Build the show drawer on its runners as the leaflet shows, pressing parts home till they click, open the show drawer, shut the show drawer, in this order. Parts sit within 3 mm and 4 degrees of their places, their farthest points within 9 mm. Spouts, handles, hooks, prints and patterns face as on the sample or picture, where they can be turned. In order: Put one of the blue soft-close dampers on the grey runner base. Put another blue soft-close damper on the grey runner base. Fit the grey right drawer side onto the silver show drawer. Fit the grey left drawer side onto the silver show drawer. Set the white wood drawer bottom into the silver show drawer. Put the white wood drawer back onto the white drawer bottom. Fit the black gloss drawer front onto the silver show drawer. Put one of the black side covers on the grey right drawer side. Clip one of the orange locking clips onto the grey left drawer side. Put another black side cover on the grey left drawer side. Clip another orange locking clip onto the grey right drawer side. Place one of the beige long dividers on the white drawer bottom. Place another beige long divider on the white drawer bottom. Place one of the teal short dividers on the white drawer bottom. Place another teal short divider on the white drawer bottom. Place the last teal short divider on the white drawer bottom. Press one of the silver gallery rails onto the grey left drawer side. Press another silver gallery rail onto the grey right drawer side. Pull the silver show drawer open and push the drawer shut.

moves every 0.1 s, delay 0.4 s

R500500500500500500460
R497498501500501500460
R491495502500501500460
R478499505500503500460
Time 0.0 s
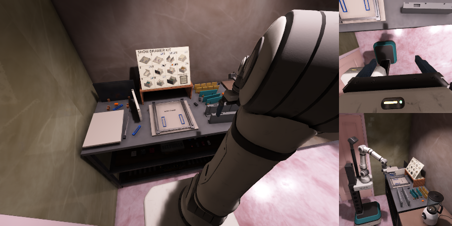C545 R574607360500600500597500523110e536513282

R462510508500505500460
R451520511499506500460
R446526512499507501461
R444528512500507501500
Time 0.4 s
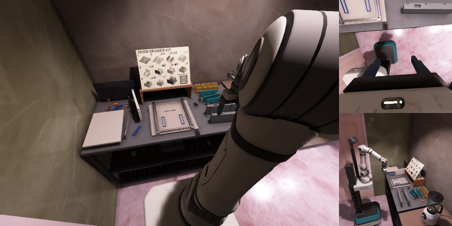C545 R570607361500600500598500521079e535513282

R444528512500507501500
R443528512500507500500
R443528512500507500500
R443529511500507501500
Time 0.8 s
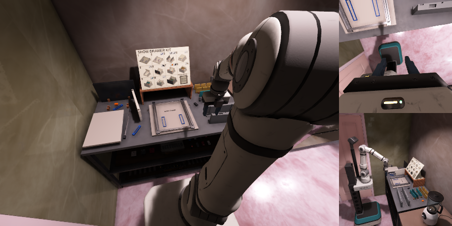C545 R544618366500600499600500510039e533513285

R444528511501507501500
R444528512501507501500
R443527512500507501500
R443527512500507501500
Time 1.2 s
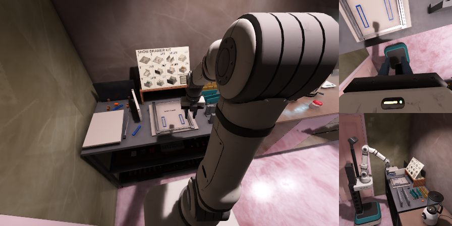C545 R523628370501600499600499501031e530515295

R443527512500507501500
R442527512501507501500
R442527512501507501500
R442527512500508501500
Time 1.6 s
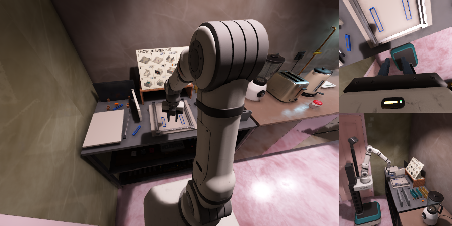C545 R499640375501600499600499491031e521519308

R443527512500508501500
R443528512501508501500
R443528512501508500500
R446530512501508500500
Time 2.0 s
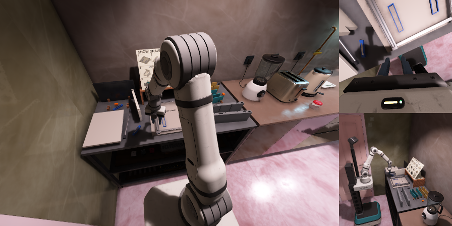C545 R475652379500600499598500480031e507528321

R451532511500508501500
R465529508500506501500
R481523505501504501500
R492514502
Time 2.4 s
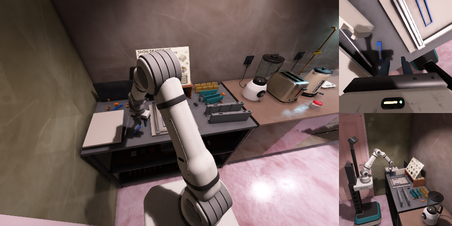C545 R451664384501600500595499468031e491540330

R498506501
hold
hold
R501500500
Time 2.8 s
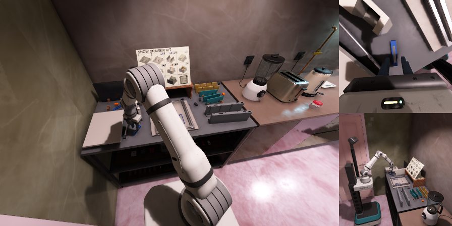C545 R441674386500600500593500462031e483549334

R501506502
R501513504
R501516503
R501514501
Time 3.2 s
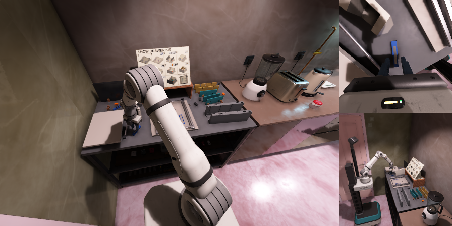C545 R441674386500600501593501462031e483549334

R500508500
hold
R500500500
R500499500500500500468
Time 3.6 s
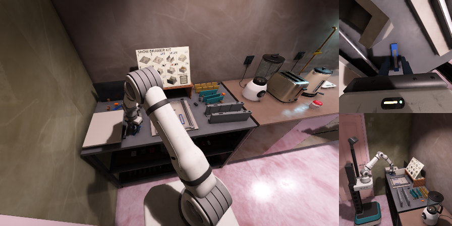C545 R441680387500600501593501462031e481553337

hold
R500500500
hold
hold
hold
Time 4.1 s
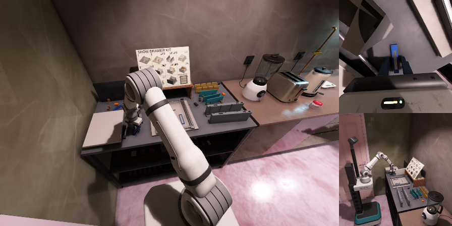C545 R441681387500600501593501462031e481553337

hold
hold
R501492500
R503483499500499500500
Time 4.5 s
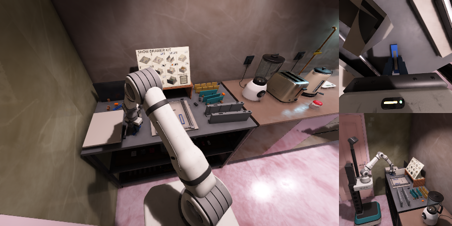C545 R441681387500600501593501462014e481553337

R515475498501494500500
R530471499501488499500
R543472505500484499500
R551477512499482499500
R553483518498482499500
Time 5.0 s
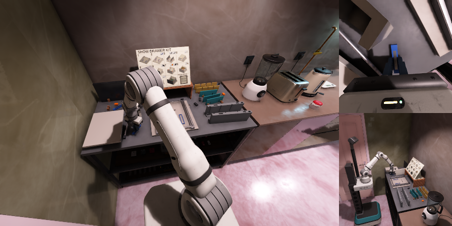C545 R442676387500600501593501464014e484549335

R553488523498483499500
R552494527499483499500
R550501528500484500500
R542512525500486500500
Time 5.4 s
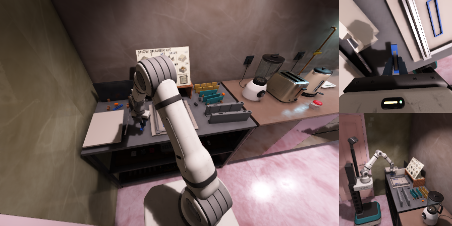C545 R461665390500600501599500487014e497540334

R533521519501488501500
R519523511501492500500
R508518505501496500500
R502510501
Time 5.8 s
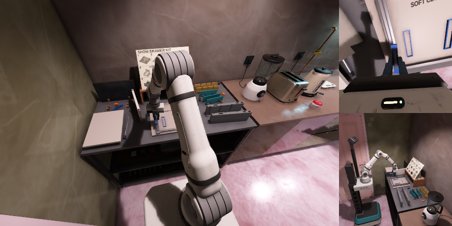C545 R484665403500600499599500513014e507542340

hold
hold
hold
R499502499
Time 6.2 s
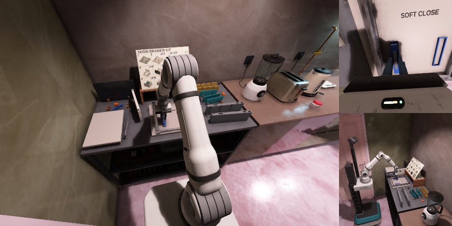C545 R489673406500600500598500521014e509546345

R499505499
R499508499
R500508500
R500505500
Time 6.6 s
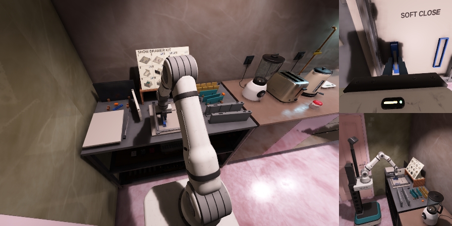C545 R490673406500600500598500521014e509546345

hold
hold
R500503500
R500506500
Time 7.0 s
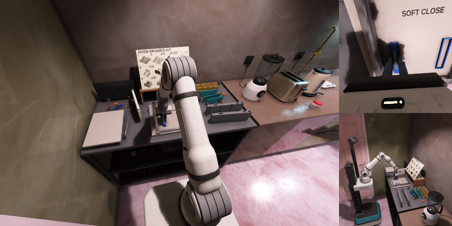C545 R489676406500600500598500521014e509548347

R500509500
R500512500
R500514500
R500516500
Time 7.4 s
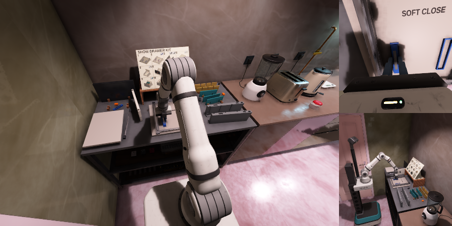C545 R489677406500600500598500521014e508548347

R500517500500500500500
hold
hold
R500508500499500500500
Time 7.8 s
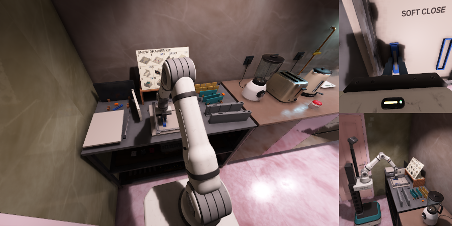C545 R489677407499600501598500521015e508548348

R500501500499500500510
R500500499
hold
R500499500
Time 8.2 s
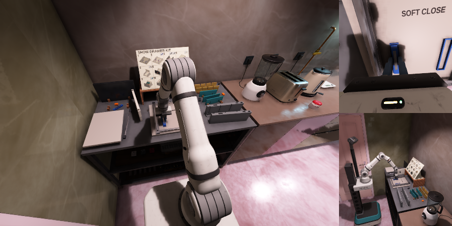C545 R489677407499600501598500521014e508548348

R500498500
R500491500
R501484499500502500500
R507484495499510501500
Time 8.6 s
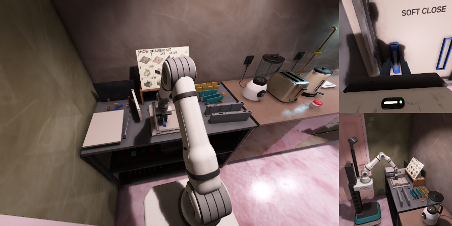C545 R489677406499600501598500521024e509548347

R513487490497518502500
R520489486496525502500
R523489483495530502507
R525489481494532502500
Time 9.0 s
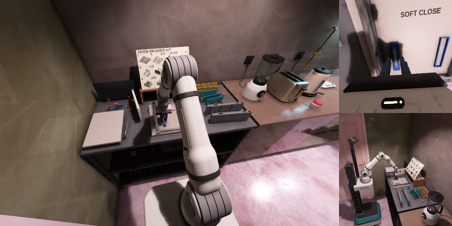C545 R490672405499600500599501515024e510545344

R525490481494532502500
R524490483494531501500
R520491485494527501500
R514491489496520500500
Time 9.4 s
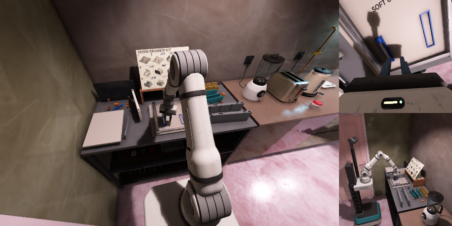C545 R501667398494600494595504468031e517539341

R508492493497512500500
R504495497
R501499500500501500500
hold
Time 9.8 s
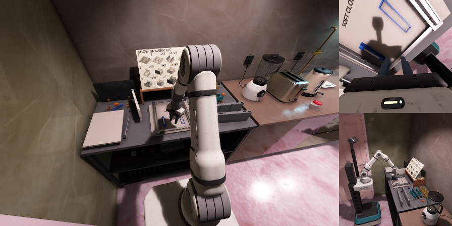C545 R508663393490599490578502438031e523535337

hold
B500500501
B500500510
B501500527
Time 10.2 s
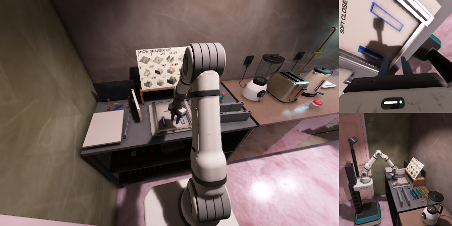C545 R509662392489599489576501434031e524534336

R499499499 B502500548
B503501566
R498500500 B503502579
B503503584
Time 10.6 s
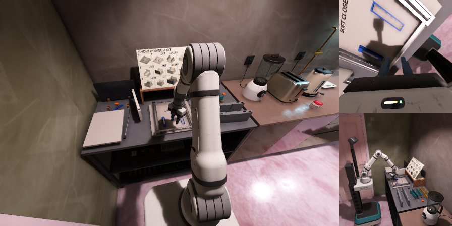C545 R509662392489599489576501435031e524534336

B502504579
B502506566
B502507547
R501500500
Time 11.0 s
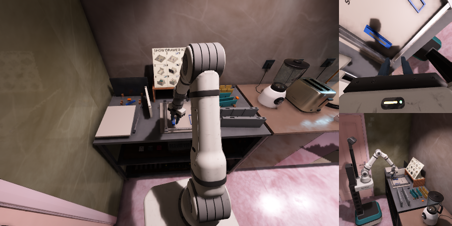C545 R509662392490599489576501435031e523534336

hold
R503500500
hold
hold
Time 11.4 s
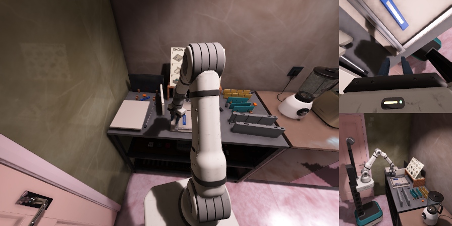C545 R509662392490599489576501435031e524534336

hold
hold
hold
hold
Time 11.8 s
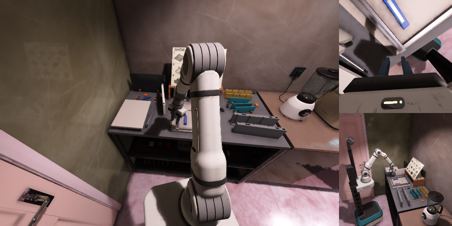C545 R509662392490599490576501435031e524534336

hold
B502500498
B508500492
B518500482
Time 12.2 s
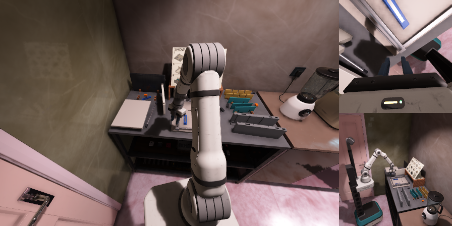C545 R509662392490599489576501435031e524534336

B527499469
R501501502 B533498453
B539497441
B543495435
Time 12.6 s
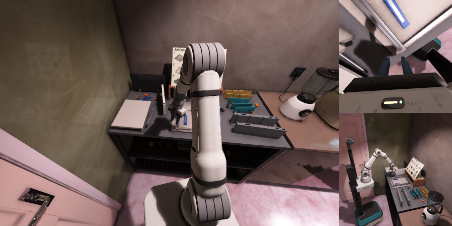C545 R509662392489599490576501435031e523534337

B544494430
B544493431
R501500500 B542491437
B538490448
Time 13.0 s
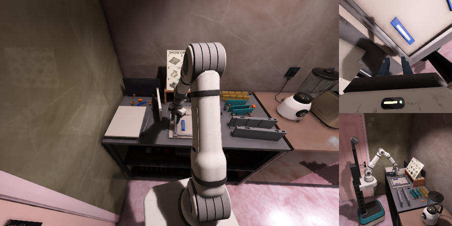C545 R510662392490599490576501435031e524534336

R500500500 B531488462
B523486481
B515484499
R499500499
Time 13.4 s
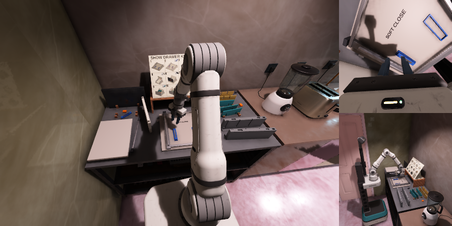C545 R510662392490599489576501435031e524534335

hold
hold
hold
R500500500
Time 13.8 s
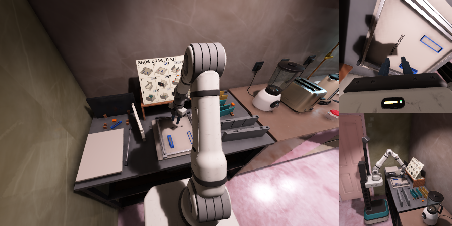C545 R509662392489599489576501435031e524534336

hold
hold
hold
R499498500 B500500500
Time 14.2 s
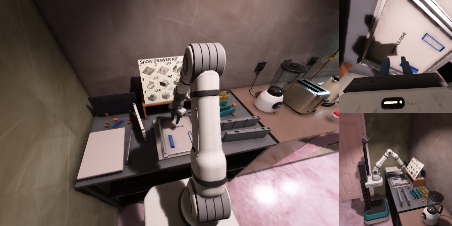C545 R509662392490599489576501435031e524534336

R496491500
R490481501
R473473502
R457470504500500499500
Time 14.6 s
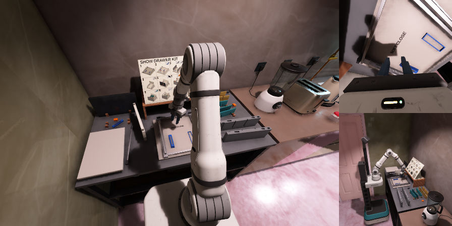C545 R509662392490599489576501435031e524534336

R446473505
R441478505
R439482505499500500500
R438486506
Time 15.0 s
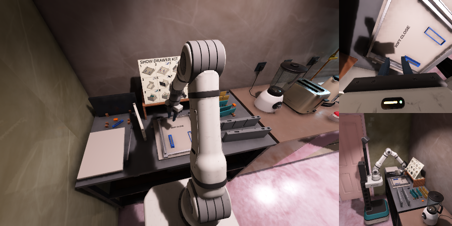C545 R498652393490599490576501435031e519531331

R437490506
R437493506
R437497506
R437501506
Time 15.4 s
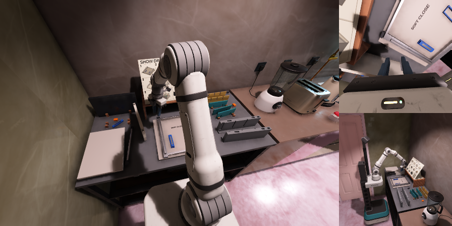C545 R473644395491599489576499435031e508533330

R437506506
R438511506
R439518507
R442524507
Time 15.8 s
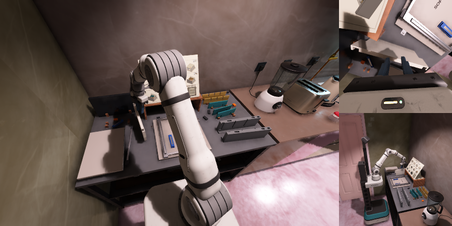C545 R446642397491599489576499435031e495541333

R446532507
R451539505501500502500
R460545503
R471546502
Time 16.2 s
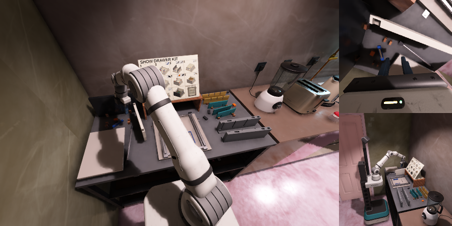C545 R417651399491599489576499435031e480556338

R483537501
R492525500
R498511500
hold
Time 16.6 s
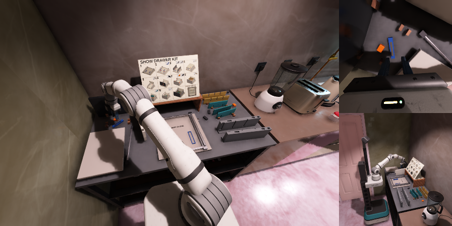C545 R402667400490599489576500435031e468577343

hold
hold
R500500500
hold
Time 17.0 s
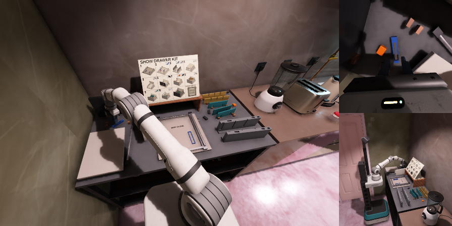C545 R400674400490599489576501435031e466582343

R500504499500499500500
R500510498
R500515497
R499515498
R499511498
